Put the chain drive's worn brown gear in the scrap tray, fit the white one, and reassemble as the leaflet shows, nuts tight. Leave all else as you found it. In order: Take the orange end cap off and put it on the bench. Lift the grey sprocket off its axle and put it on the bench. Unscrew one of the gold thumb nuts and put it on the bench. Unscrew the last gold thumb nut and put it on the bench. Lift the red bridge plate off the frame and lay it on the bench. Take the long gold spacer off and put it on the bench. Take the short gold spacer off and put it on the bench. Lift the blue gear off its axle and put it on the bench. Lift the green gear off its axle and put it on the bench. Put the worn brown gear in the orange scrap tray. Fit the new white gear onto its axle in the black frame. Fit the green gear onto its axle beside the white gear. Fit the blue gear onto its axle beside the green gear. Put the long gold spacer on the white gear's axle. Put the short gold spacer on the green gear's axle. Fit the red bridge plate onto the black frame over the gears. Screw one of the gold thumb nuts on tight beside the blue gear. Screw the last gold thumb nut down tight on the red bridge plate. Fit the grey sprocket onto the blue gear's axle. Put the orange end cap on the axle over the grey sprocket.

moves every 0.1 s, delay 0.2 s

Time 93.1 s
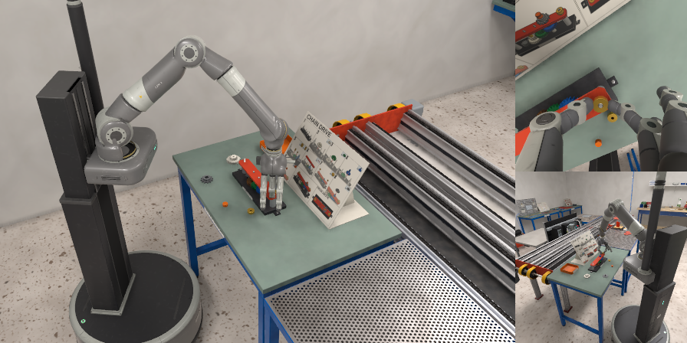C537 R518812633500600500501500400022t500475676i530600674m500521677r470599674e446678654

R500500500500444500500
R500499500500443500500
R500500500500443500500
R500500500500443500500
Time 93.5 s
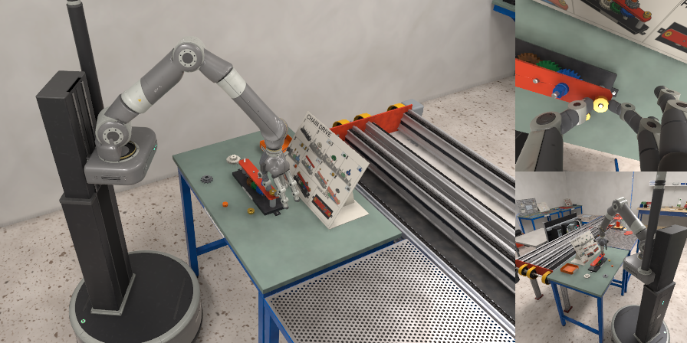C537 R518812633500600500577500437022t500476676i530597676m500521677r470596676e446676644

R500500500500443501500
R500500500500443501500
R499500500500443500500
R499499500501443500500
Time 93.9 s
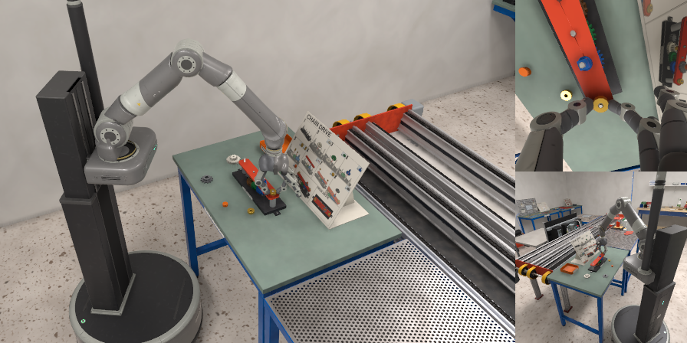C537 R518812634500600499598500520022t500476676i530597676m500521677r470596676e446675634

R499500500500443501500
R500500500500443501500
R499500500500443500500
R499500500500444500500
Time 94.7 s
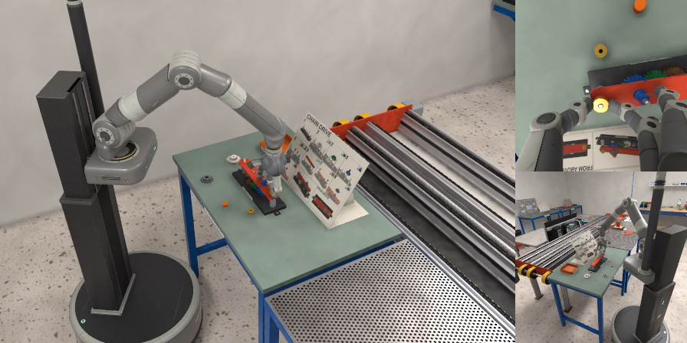C537 R517812634500600500464500593022t500476676i530597676m500521677r470596676e446677616

R499500499500448500500t500499500i500501500m500501500r500500499
R499500499500462500500t500498500i500501500m500502500r500501500
R500500500500484500500t500497500m500503500r500501500
R500500501500497500500t500497500m500504500
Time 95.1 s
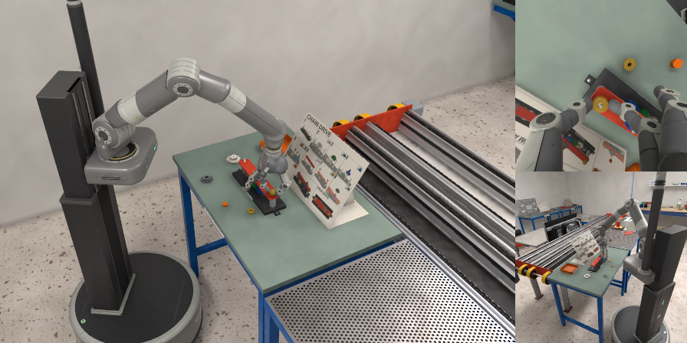C537 R517812633500600500408500540025t500474676i530597676m500522678r470595676e446679608

Rt500497500
hold
R501500500500503500500i500509495r500509495
R501500500500520500500i500516491m500501500r500517491
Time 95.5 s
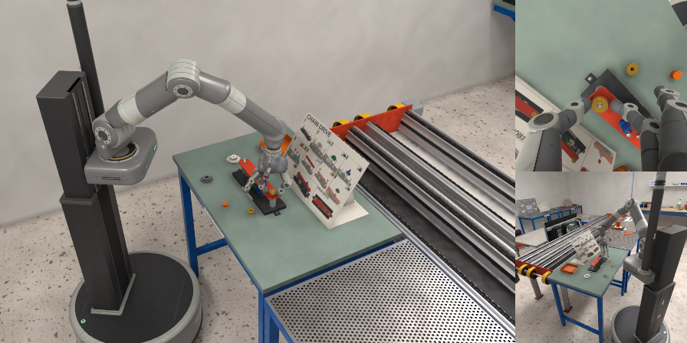C537 R517812634500600500406500533032t500471676i530597676m500526678r470596676e446680607

R500500500500541500500i500520487m500501500r500520488
R500499500500551500500i500517487m500501500r500517488
R500499500500554500500i500510492m500501500r500512491
R501500500500554500500i500508493r500508493
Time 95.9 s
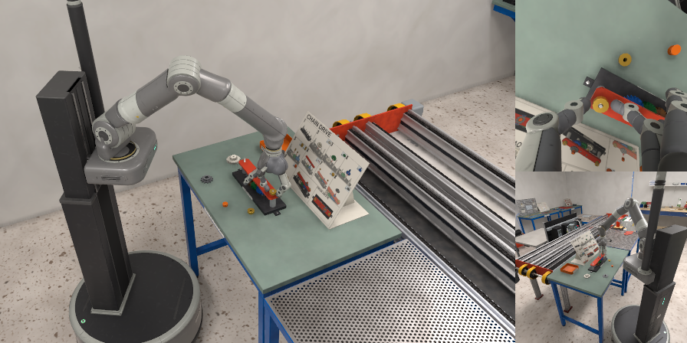C537 R517812634500600500427500569034t500470676i530614666m500527678r470613666e446679610

R500500500500554500500i500505496r500505496
R500500500500554500500
R500499500500555500500
R500500500500554500500
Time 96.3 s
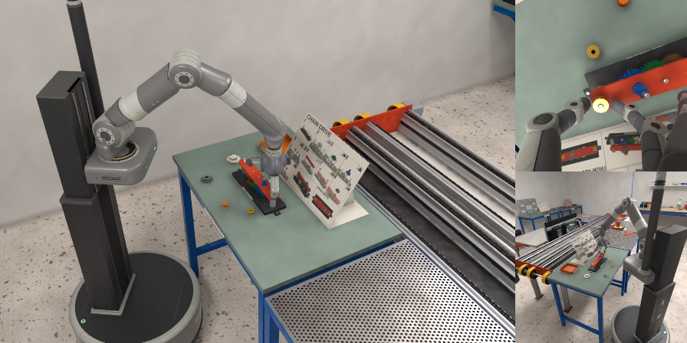C537 R517812634500600500502500600035t500470676i530624658m500528678r470624658e446677618

R500500500500554500500
R500500500500554500500
R500499500500554500500
R500500499500554500500
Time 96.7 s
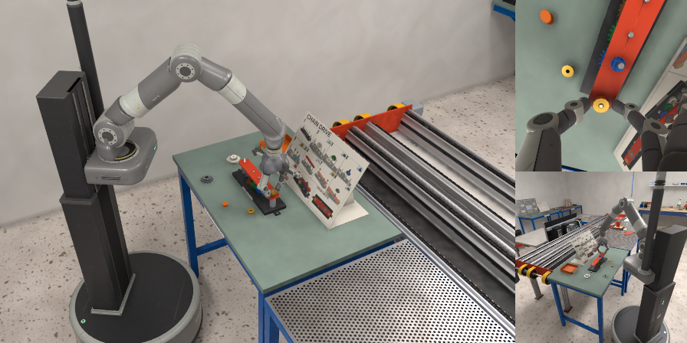C537 R518812634500600500576500565035t500470676i530624657m500528678r470624657e446675626

R500500499500554500500
R500500500500554500500
R500500500500554500500
R499500500500554500500
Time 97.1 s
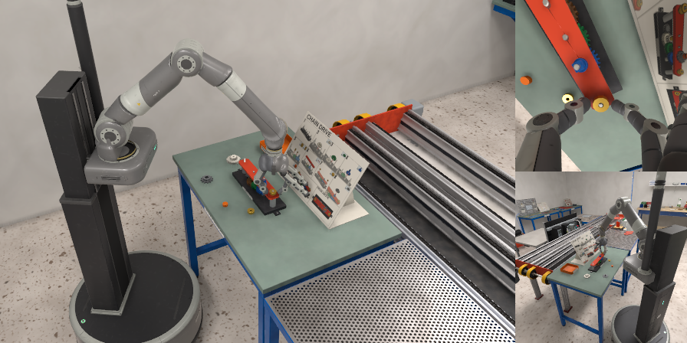C537 R518812633500600500599500487035t500470676i530624657m500528678r470624657e446675634

R499500500500554500500
R499500500500554500500
R500500500500554500500
R500500500500554500500
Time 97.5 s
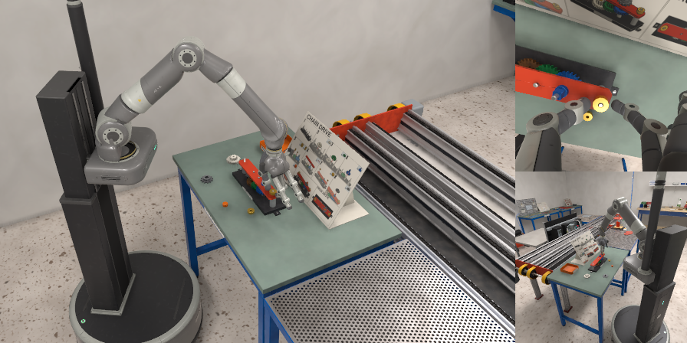C537 R518812633500600500556500417035t500470676i530624657m500528678r470624657e446676643

R500500500500554500500
R499500500500554500500
R499500500499554500500
R500500500499554500500
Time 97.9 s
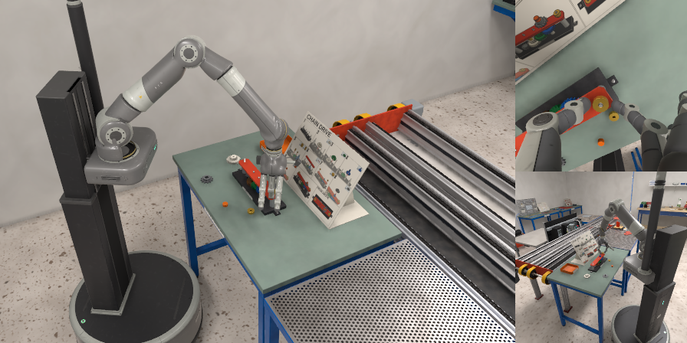C537 R517812633500600501475501403035t500470676i530624657m500528678r470624657e446678653

R500500500500554500500
R500500500500554500500
R500500500500554500500
R500501501500554500500
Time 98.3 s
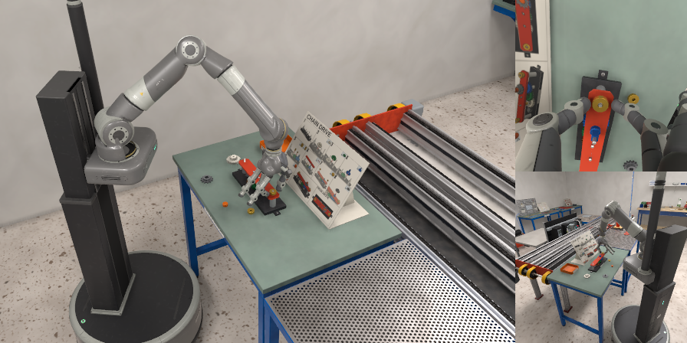C537 R517812633500600501411500454035t500470676i530624657m500528678r470624657e446682663

R499501500500554500500t500503500m500498500
R500500500499554500500t500506500m500495500
R500500500499552500500
R500500501500535500500t500506500m500495500
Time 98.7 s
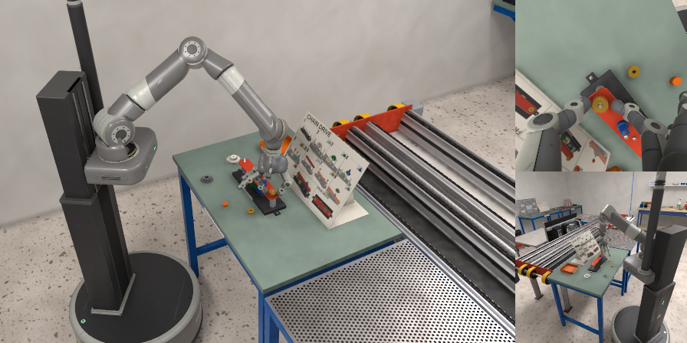C537 R517812633500600500406500535033t500471676i530624657m500527678r470624657e446688674

R500500500500513500500t500501499m500495500
R499500499500502500500m500495500
Rt500506498i500499501m500493498
R500500500500498500500t500513496i500493506m500486494r500496503
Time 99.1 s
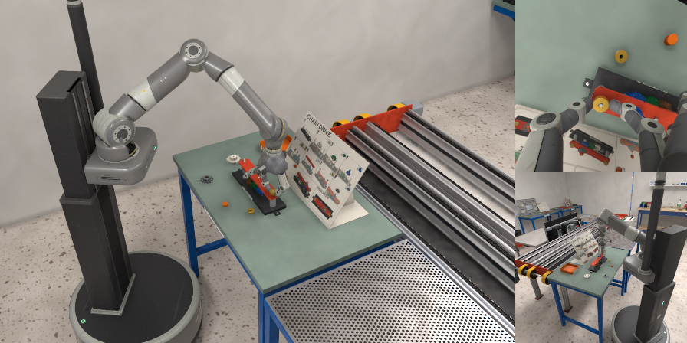C537 R517812634501600500429501571026t500474676i530624657m500523679r470624657e445694681

R500500499500480500500t500518494m500479491r500492507
R499500499500457500500i500492506r500492506
R499500499500445500500i500492506r500492506
R499499499500442500500i500492506r500492506
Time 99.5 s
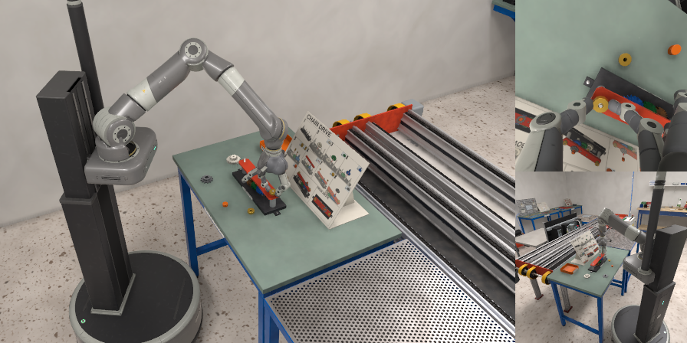C537 R517812634501600500416501554023t500475676i530619662m500521678r470620662e445693680

R499499500500442500500i500492505r500492505
R499500499500442500500i500492505r500492505
R500499499500443500500i500492505r500492505
R500499499500443501500i500492505r500492505
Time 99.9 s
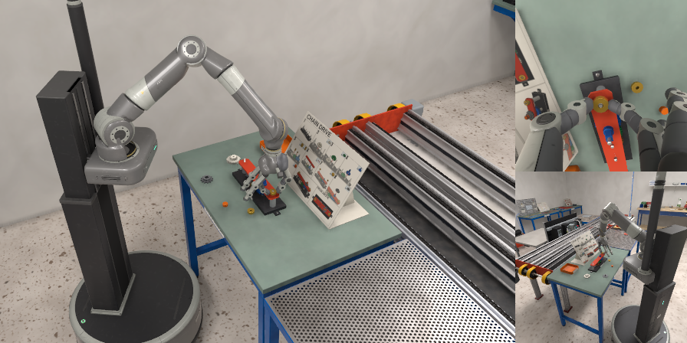C537 R517812634501600500405501469023t500475676i530609669m500521678r470609669e446684669

R500500499500443500500i500492504r500492504
R500499499500443500500
R499499499500442500500
R500500499500442500500i500496501r500496501
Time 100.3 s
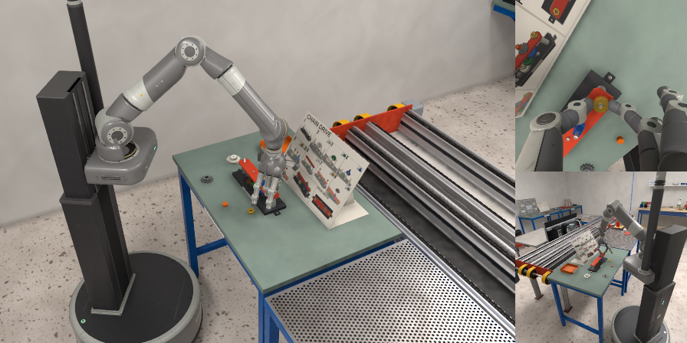C537 R518812633500600500464500407023t500475676i530599674m500521678r470599674e446679658

R500500499500443500500
R500499499500443500500
R500499500501443501500
R500500500500443501500
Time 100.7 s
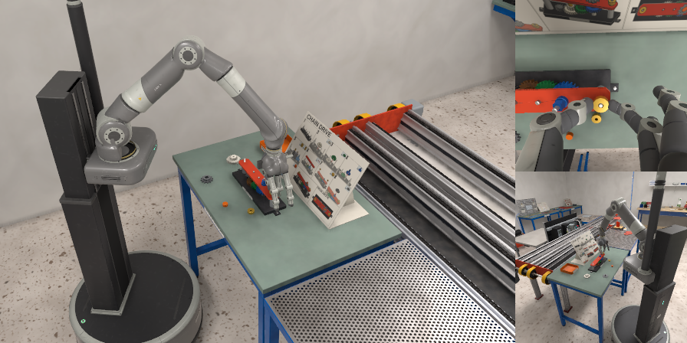C537 R518812633500600500549500413023t500475676i530594676m500521678r470595676e446676648

R500500500500443500500
R500499500500443500500
R500499500501443500500
R500499500500442500500
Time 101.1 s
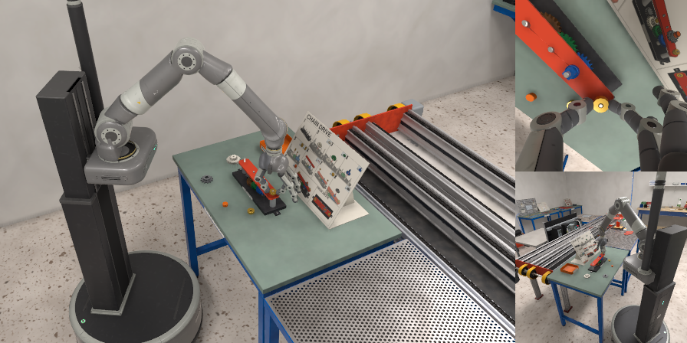C537 R518812634500600499599500483023t500476676i530594676m500521678r470594676e446675638

R500499500500442500500
R500500500500443501500
R499500500500443501500
R499499500500443500500
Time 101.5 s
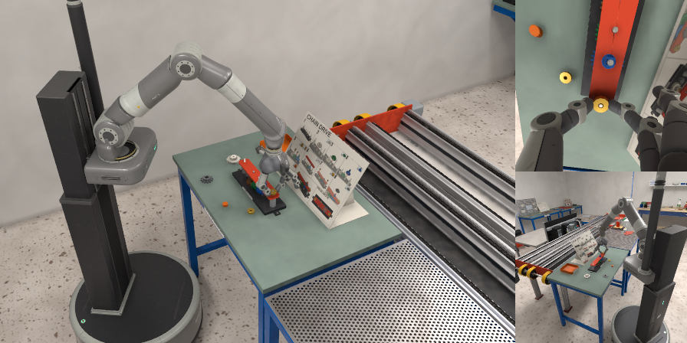C537 R518812634500600500575500566023t500476676i530594676m500521678r470594676e446675628

R499500500500444500500
R499500500500445500500
R499499500500445500500
R499499500500446500500t500514495
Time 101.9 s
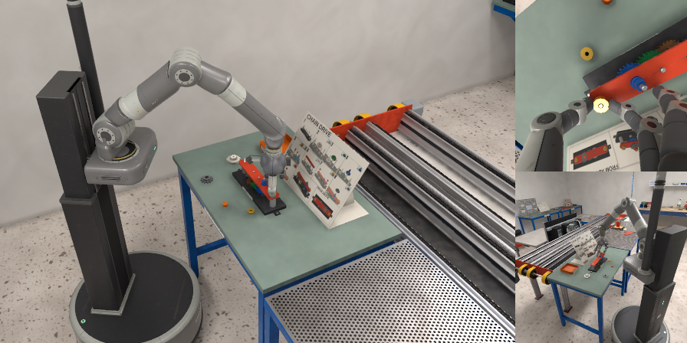C537 R518812634500600500498500600023t500476676i530594676m500522678r470594676e446676620

R499500500500446500500t500507498m500490497
R499500500500447500500t500499500m500500501
R499499500500458500500t500499500m500502500
R500500500500479500500t500498500m500503500
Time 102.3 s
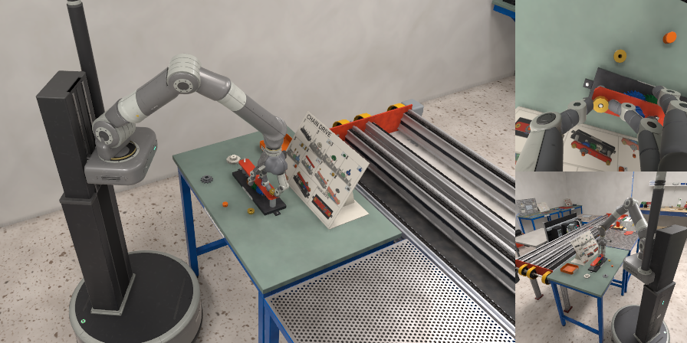C537 R517812634501600500424501565024t500475676i530594676m500522678r470594676e446678611

R500500500t500497499m500504499
Ri500504498r500504498
Rt500497500
R500500500500510500500i500511495r500511495
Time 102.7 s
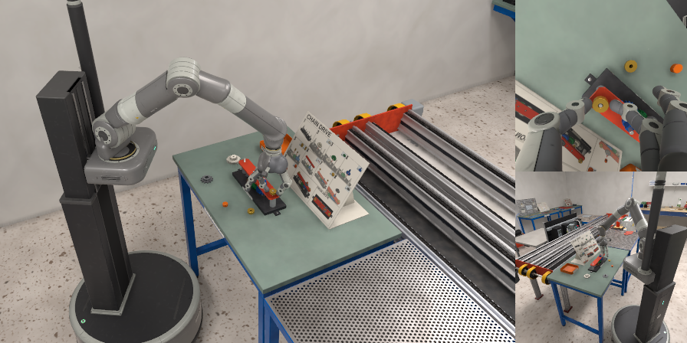C537 R517812634501600500409501541030t500472676i530594676m500525678r470595676e445679608

R500500500500531500500t500499500i500518490m500501500r500514492
R500500500500548500500r500516491
R500500501500553500500i500514490r500515490
R501500500500554500500i500511492r500512492
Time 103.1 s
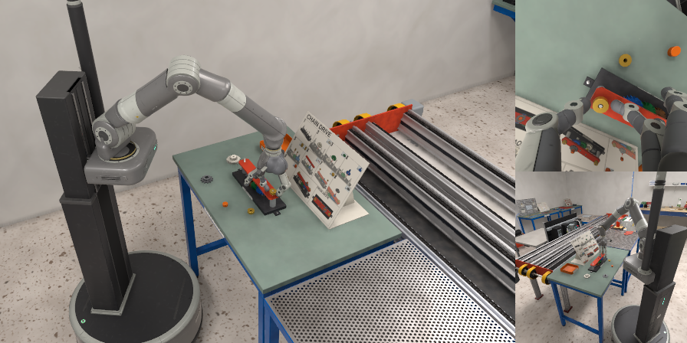C537 R517812634501600500426500568034t500470676i530609669m500527678r470607670e445679610

R501500500500555500500i500509493r500509492
R500499500500555500500i500506495r500506495
R500499500500556500500
R500500500500557500500i500502498r500505496
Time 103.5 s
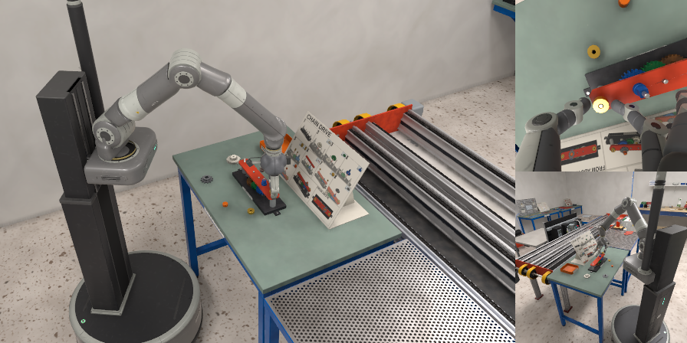C537 R517812634500600500501500600034t500470676i530622659m500527678r470622660e446677618

R500500500500557500500
R500500500500557500500r500502498
R500499500500557500500
R500499499500557500500
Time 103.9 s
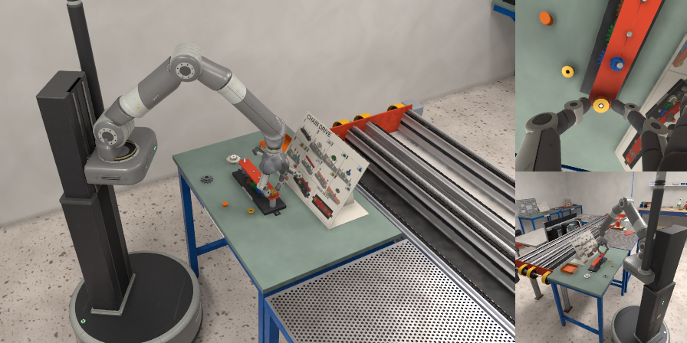C537 R518812634500600500578500563034t500470676i530624657m500527678r470625657e446675626

R500500499500557500500
R500500500500557500500
R500500500500557500500
R499500500500557500500
